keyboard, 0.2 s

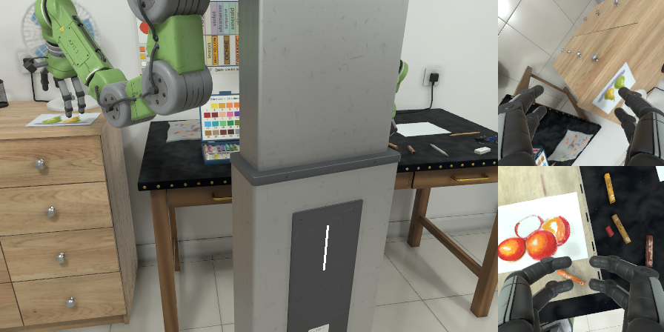R 428 441 1306, -1 94 34, 100 1 -1, 23, tips 18 -19 131, 18 19 131, -18 19 131, -18 -19 131. L -522 262 1109, -26 90 36, -68 -44 59, 112, tips 18 64 147, 18 -64 147, -18 -64 147, -18 64 147. Base. Camera 506, 0 39 92, 100 0 0

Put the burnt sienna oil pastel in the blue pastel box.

R> d46 f2 s11 i1 e2 L> x1
